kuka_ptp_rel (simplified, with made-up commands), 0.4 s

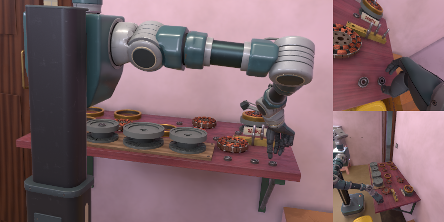R joints 30 89 -60 98 46 -36 64, 459 -516 45, 0 0 -100, 89 -46 0, 40, tips 15 19 125, 24 75 125, 7 75 125, -10 40 66, -21 39 60. Torso joints 736. Base. Camera -814 -447 478, 94 24 -24, 26 -96 4

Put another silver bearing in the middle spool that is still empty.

PTP_REL {A1 -1.02, A2 -1.65, A3 -0.68, A4 -1.55, A5 -2.48, A6 1.19, A7 1.76}
GRIP(40.4)
